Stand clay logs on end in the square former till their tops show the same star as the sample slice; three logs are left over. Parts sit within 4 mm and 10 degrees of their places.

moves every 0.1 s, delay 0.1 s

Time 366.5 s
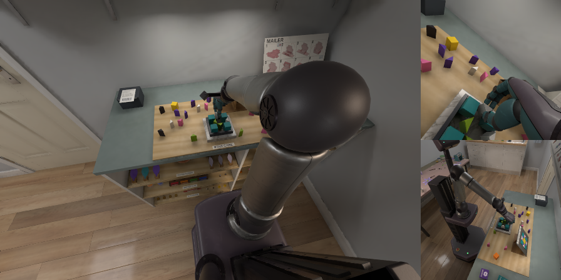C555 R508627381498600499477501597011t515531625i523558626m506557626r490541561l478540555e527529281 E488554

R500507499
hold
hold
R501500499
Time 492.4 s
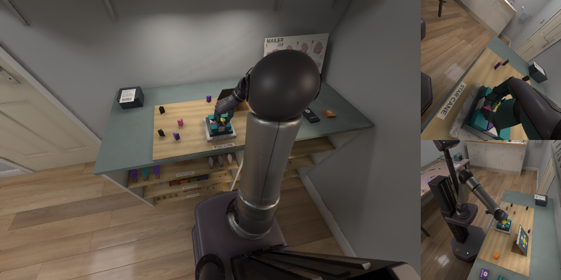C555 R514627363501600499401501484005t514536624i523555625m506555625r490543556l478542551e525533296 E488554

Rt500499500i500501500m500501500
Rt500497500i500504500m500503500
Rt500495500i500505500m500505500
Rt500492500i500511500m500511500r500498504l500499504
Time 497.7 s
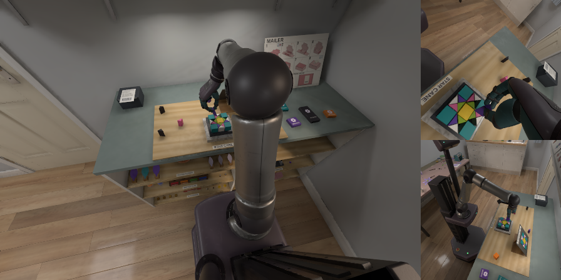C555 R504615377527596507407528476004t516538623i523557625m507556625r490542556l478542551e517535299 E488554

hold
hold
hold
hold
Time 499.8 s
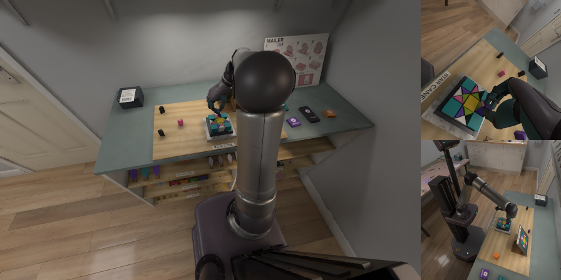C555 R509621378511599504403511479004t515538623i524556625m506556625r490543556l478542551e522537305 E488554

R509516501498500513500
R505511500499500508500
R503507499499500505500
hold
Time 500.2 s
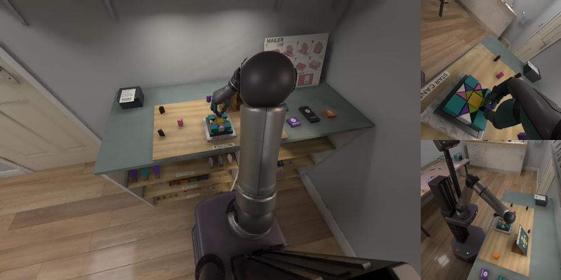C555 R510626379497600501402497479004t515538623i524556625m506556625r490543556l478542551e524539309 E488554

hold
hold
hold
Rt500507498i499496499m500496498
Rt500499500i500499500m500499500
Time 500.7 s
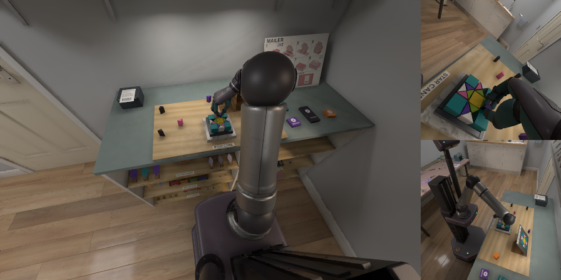C555 R511626379496600500402496479004t515538623i524556625m506556625r490543556l478542551e525540310 E488554

Rt500498500i500502500m500502500
Rt500496500i500504500m500504500
Rt500490500i501512500m500512500r500499502l500499501
Rt500489500i500512500m500513500r500497503l500500503
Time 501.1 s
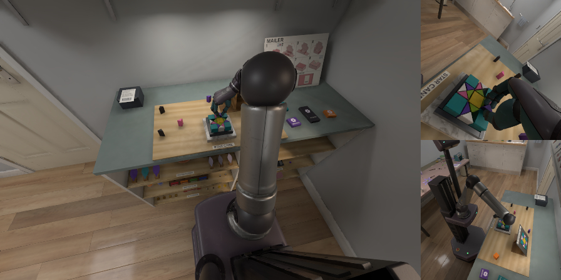C555 R511626379496600500402496479011t515534624i524560625m506560625r490543556l478542551e525540310 E488554

Rm500508500r500498506l500499504
Ri499503500r500499504
Rl501498504
Rr500500502
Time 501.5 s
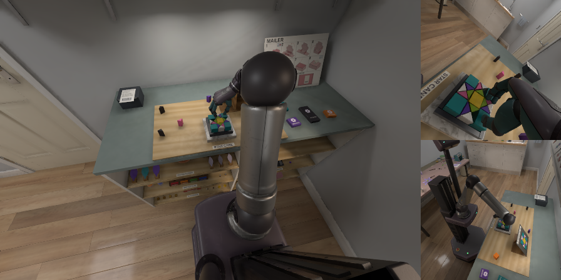C555 R511626379496600500402496479031t515524624i524570625m506570625r490540561l478541555e525540310 E488554

R498496499500501500500r500500502l501499503
R495490499500503500500r500500502
R482486499500509500500r500500502
R465486498500518499500r500500502l500500501
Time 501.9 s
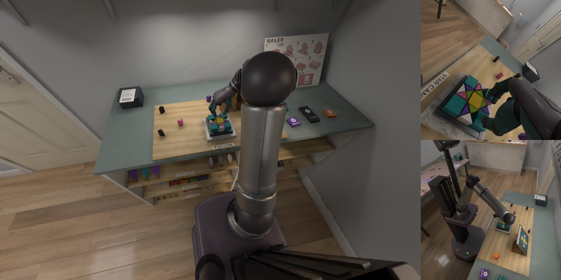C555 R510625379496600500402496481032t515524624i524570625m506570625r490540564l479539559e524539308 E488554

R449489497500528499500
R442493497500535499500
R441496497500539499500
R443498497500541499500e486488462
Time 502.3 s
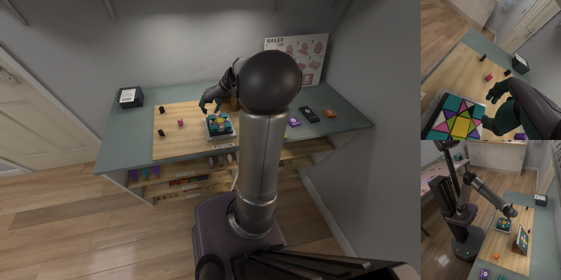C555 R494622378498600501401498512032t515524624i524570625m506570625r490540566l478539560e520534297 E488554

R444500497500542500500
R443502497500542499500
R443508497500541500500
R443516498500538500500
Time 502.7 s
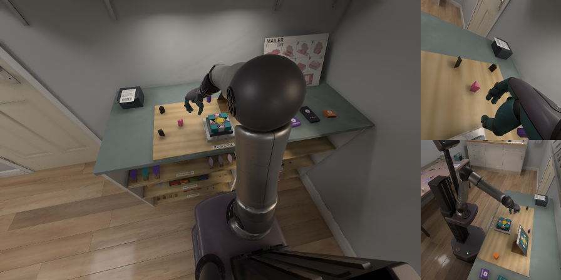C555 R475622378500600500417500556032t515524624i524570625m506570625r490540566l478539560e515532287 E488554

R452522498501531500500
R468524499501522500500
R484520499501513500500
hold
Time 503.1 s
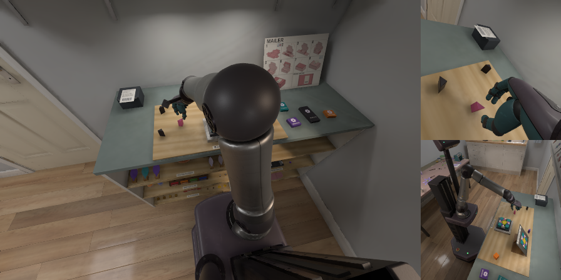C555 R461629377500600499441500581032t515524624i524570625m506570625r490540566l478539560e507534286 E488554

R499505499
hold
hold
hold
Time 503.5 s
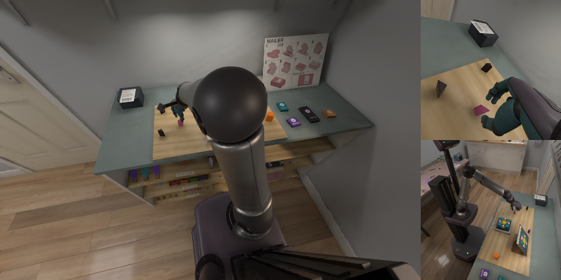C555 R459632377500600500443500582032t515524624i524570625m506570625r490540566l478539560e505534286 E488554

R501506499t500503500i500496500m500496500
R502512498
R502512498i500496500m500496500
Rt500503500i500496500m500496500
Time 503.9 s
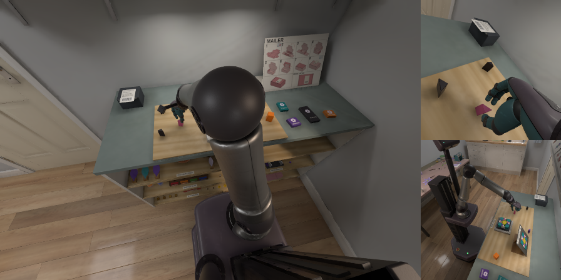C555 R460635377500600500443500582025t515526624i524566625m506566625r490540566l478539560e505534287 E488554

Ri500496500m500496500
Ri500495500m500496500
Rt500502500i500495500m500496500
Rt500503500i500495500m500496500
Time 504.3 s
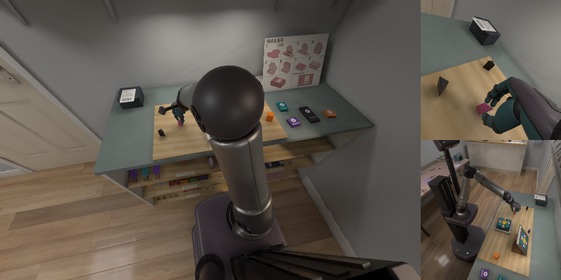C555 R460635377500600500443500582017t515529624i524560625m506561625r490540566l478539560e505534288 E488554

Rt500503501i500495500m500496501
R501498500t500503501i500495500m500496501
R501489500t500499500i500498500m500498500
R503477499501501500500t500505498i499499499m500499498l501500499
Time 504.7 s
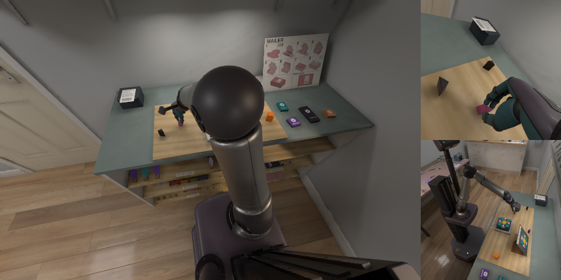C555 R460635377500600500443500582013t515529625i524556626m506557626r490540566l478539560e505534287 E488554

R513461498502502501500r500501498l501500498
R525450496502503501500t500507498i500498499m500498499r500500497l501500497
R543453495503505502500t500505499i500496499r500500497
R557462493504507503500m500496499r500501497l500500498
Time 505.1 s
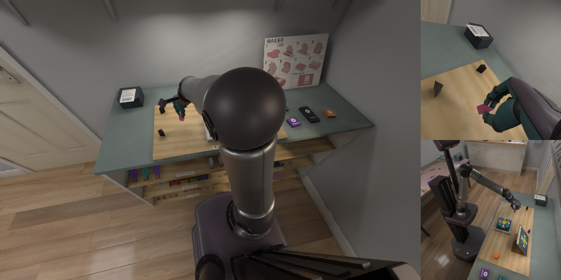C555 R466621376499600502446498584011t515531624i524556625m506558625r490540563l479539557e512531279 E488554

R567476492507510504500l500501498
R572486491509512505500
R573494490511515506500
R574498490513517506500
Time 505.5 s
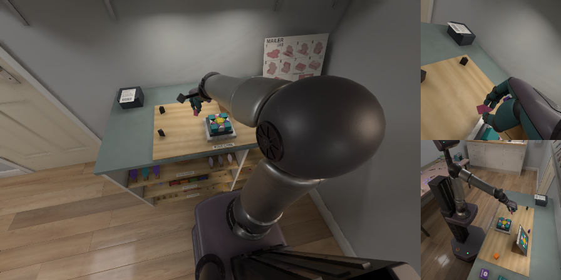C555 R488615374494599512458487590011t515530624i524555625m506557625r490541561l479540555e528528269 E488554

R574501490514518505500
R571502490514517504500
R559504492511514503500
R543506494507510502500
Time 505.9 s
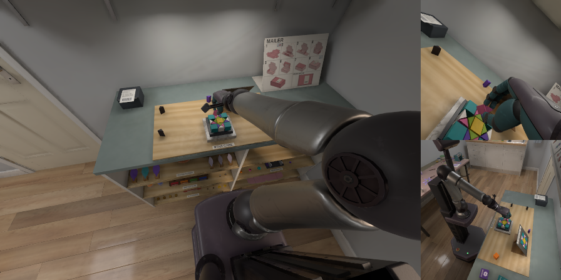C555 R511615372492596528477471593011t515530624i524555625m506557625r490541561l479540555e540529258 E488554

R525506497504506500500
R513504499
Rt502506499i500499500m500498500
hold
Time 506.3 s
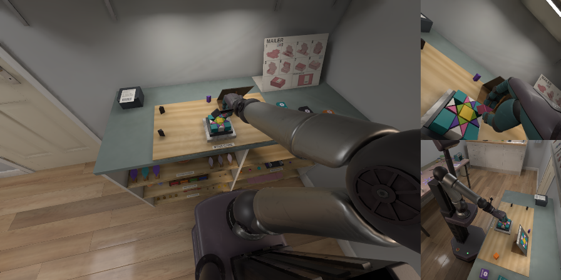C555 R517616371494594532482467593011t515530624i524556625m506557625r490541561l479540555e543530257 E488554

hold
R500500500t500505499i499497499
R500499502497501500500
R500499506492503499500
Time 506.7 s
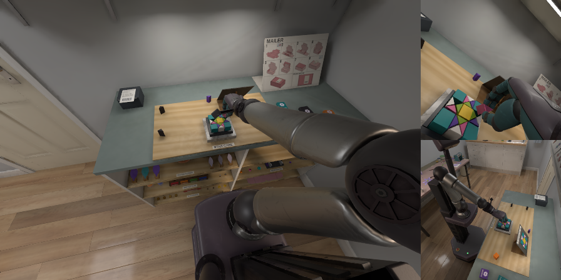C555 R517616372494595531482468593011t516531624i524556626m506557626r490541561l479540555e542530257 E488554

R501500507489505498500
R501502507490504499500
R501504503495503500500
R501505499501501501500
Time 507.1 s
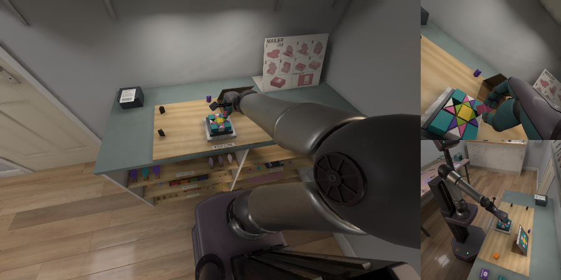C555 R518617373496598522486478596011t516531624i524556626m506557626r490541561l479540555e535528260 E488554

R501505497504501501500
R501505498
R499504498
R496502498
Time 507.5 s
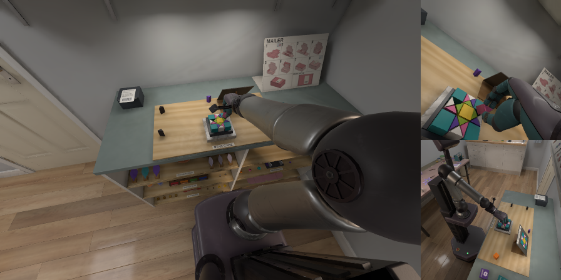C555 R518619373496597525487475596011t516531624i524556626m506557626r490541561l479540555e535528260 E488554

R495500498
R496500498
hold
hold
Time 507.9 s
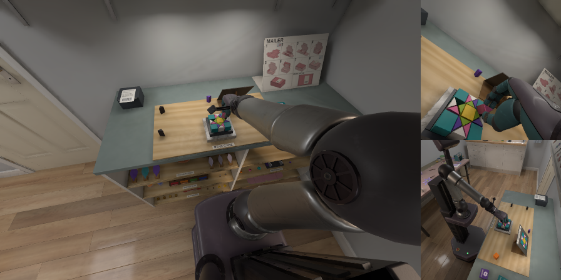C555 R516619373496597525487474596011t516531624i524556626m506557626r490541561l479540555e534528260 E488554

hold
hold
hold
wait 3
R503500500
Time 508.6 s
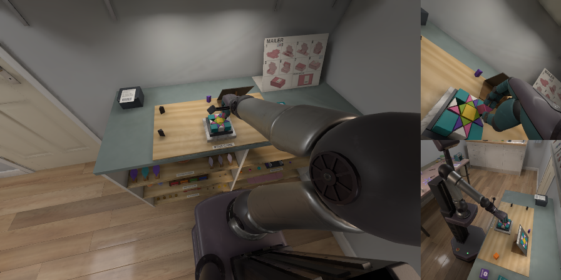C555 R516619372496597525487475596011t516531624i524556626m506557626r490541561l479540555e534528260 E488554

R507500501
R509500501
hold
R503500499
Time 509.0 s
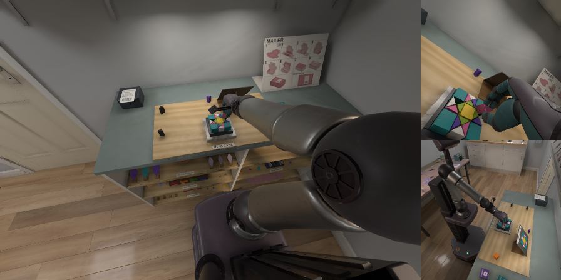C555 R518619373496597525487475596011t516531624i524556625m506557626r490541561l479540555e536529260 E488554

R499500496
R498500495499500500500
R498500497497500499500
R499502501494500498500
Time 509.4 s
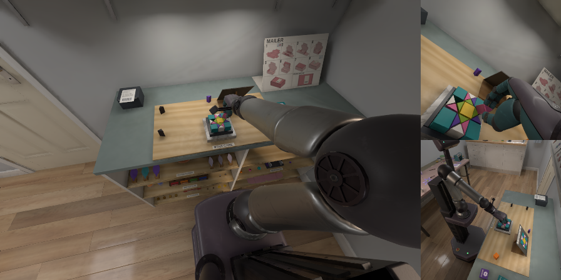C555 R518619372496597525487475596011t516531624i524556626m506557626r490541561l479540555e535529259 E488554

R499505505489500498500t500506499i500498500m500497498
R499506506489500498500i500498499m500497498
Rm500498499
R500505503496500499500i500499500
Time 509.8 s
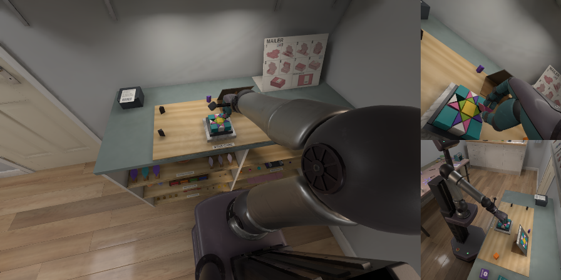C555 R517620373498599514486485598009t516530625i524553625m506555624r490541561l479540555e532528263 E488554

hold
hold
Rt501508498m500501501
R499503502499500500500
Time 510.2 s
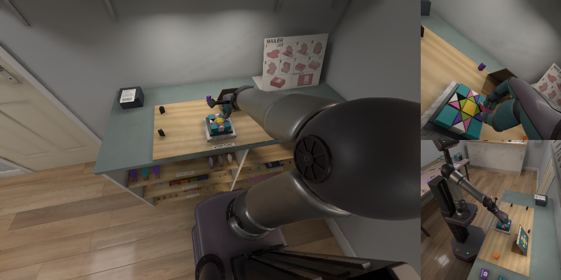C555 R517620373499599512486488598010t515529625i524553625m506554624r490541561l479540555e532528264 E488554

R499501504495500499500
R499499506490500497500
R499498508486500496500
R498499509484500495500
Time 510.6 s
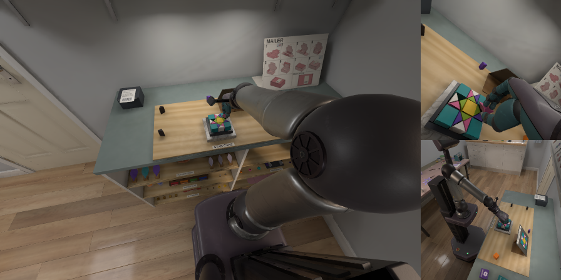C555 R517619373500600505486495599010t516530625i524554625m506556625r490541561l479540555e530528267 E488554

R498500509484500495500
R498501509484500495500
R498501509484500495500e480504531
R498501509484500495500
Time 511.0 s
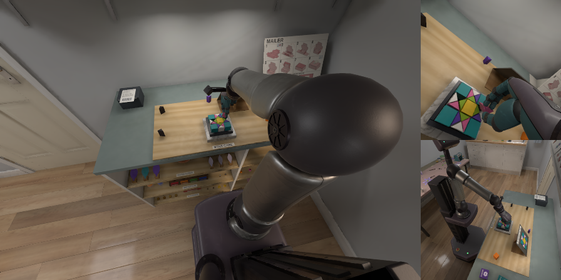C555 R517619375506599487486514598010t516530624i524554625m506556625r490541561l479540555e525529276 E488554

R498502506488499496500
hold
hold
hold
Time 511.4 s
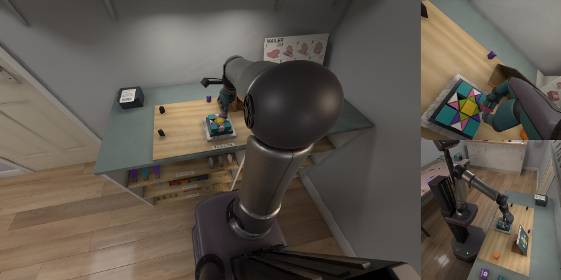C555 R516619377510596474487527595010t516531624i524554625m506556625r490541561l479540555e522530282 E488554

hold
hold
hold
hold
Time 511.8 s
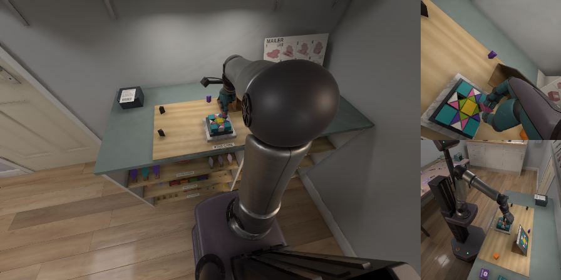C555 R516619377510596474487527595010t516531624i524554626m506556625r490541561l479540555e521530282 E488554

hold
hold
hold
hold
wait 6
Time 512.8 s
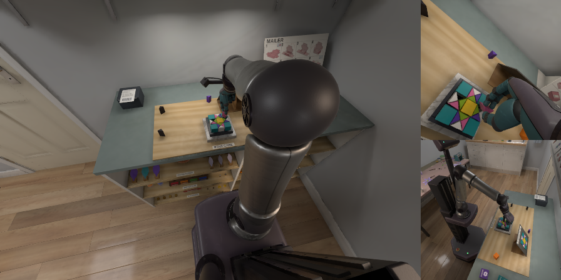C555 R516619377510596474487527595010t516531624i524554626m506556625r490541561l479540555e521530282 E488554

hold
hold
hold
hold
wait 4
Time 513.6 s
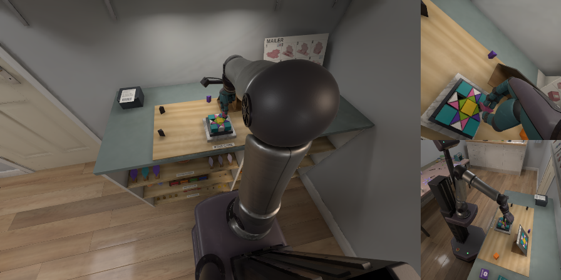C555 R516619377510596474487527595010t516531624i524554626m506556626r490541561l479540555e521530282 E488554

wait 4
R500501500
R500501502496500499500
R500501504491500499500
R499501506488500498500
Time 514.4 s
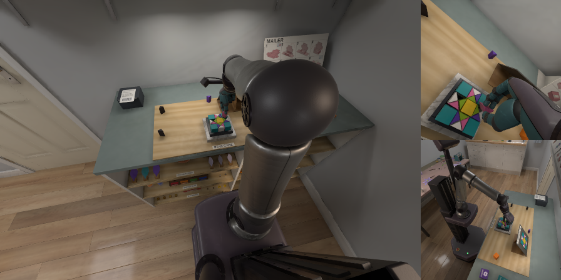C555 R516619377511595472487529595009t516531624i524554626m506557626r490541561l479540555e520530284 E488554

R499502507486500498500
R499502507486500497500
R499502506487500497500
R499502504490500498500
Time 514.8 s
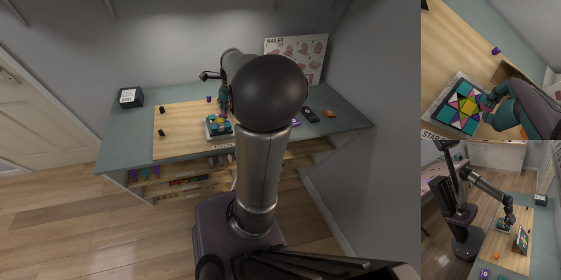C555 R516619379514590458488544589009t516531624i524554626m506557626r490541561l479540555e516533293 E488554

hold
hold
R501501499
hold
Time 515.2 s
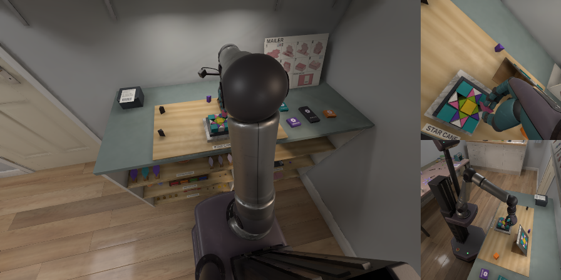C555 R516619379515586452489550586009t516531624i524554625m506556625r490541561l479540555e515535297 E488554

hold
R501500499t500503500
R501498499t499500500i500499500m500499500
R501497499t500498500i500502500m500502500
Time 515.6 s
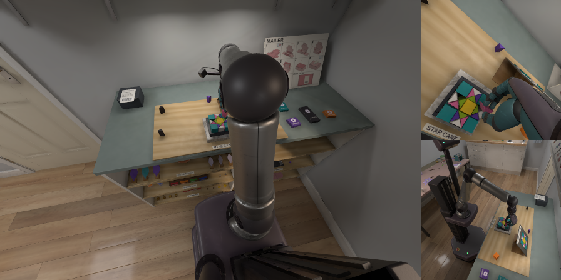C555 R516619379515586452489550586010t516530625i524554625m506556625r490541561l479540555e515535297 E488554

R500496498502499501500t500496500i500505500m500505500
R501494497507498502500t500490500i500515500m500513500r500500501l500500501
R501493496513497504500t500494500i500514500r500500502l500500502
R502492494518496506500t500498500
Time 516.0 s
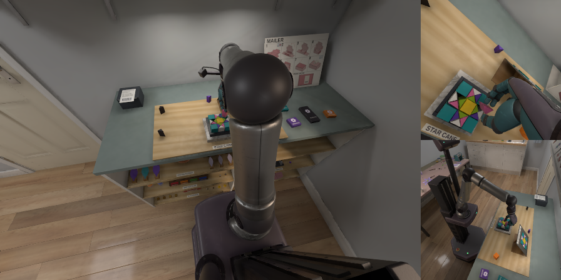C555 R516618379514589457487544589030t515522625i524566625m507567625r490541562l479540556e517533292 E488554

R502492493520496507500r500500502l500500502
R503493493522496508500r500500502
R503494493523496509500r500500502
R504495493523495509500l500500501
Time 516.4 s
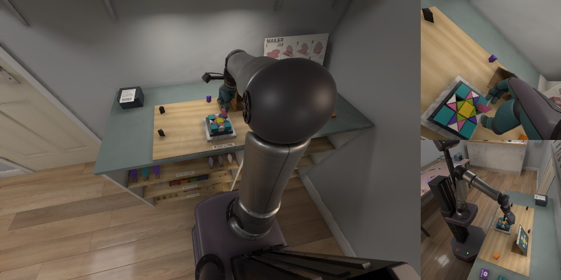C555 R516616378507598480479521596032t515523625i524570625m507570626r490541564l478540558e524529280 E488554

R503496494521495508500r500499501
R503497495515497506500r500499501
Rl501499501
hold
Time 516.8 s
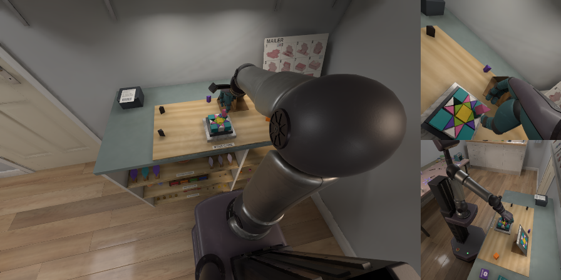C555 R516615378500600500474500597032t515523625i524570625m507570626r490540566l478540559e528528271 E488554

hold
hold
R501506500t500507500i500495500m500494500
R501512500
R501512500t500506500i500495500m500494500
